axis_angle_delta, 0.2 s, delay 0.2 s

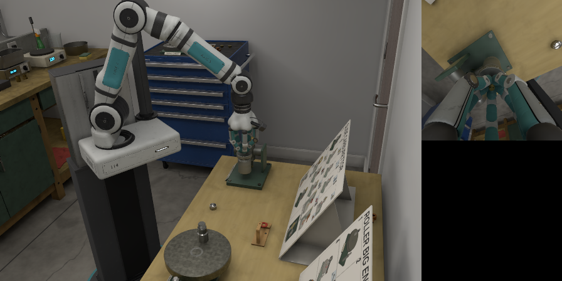R 336 379 142, 0 0 -100, -76 -65 0, 5, tips 0 -10 146, 10 -3 147, 6 9 147, -7 9 146, -10 -3 146. Base. Camera 1330 -375 831, -75 47 -46, 56 83 -7

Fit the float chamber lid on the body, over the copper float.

position: 0.1 -0.1 -0.8; gripper: 0.0; thumb: 0.0 0.8 -0.4; index: -1.2 0.4 -0.8; middle: -0.7 -1.0 -0.7; ring: 0.7 -0.9 -0.7; little: 1.1 0.3 -0.7
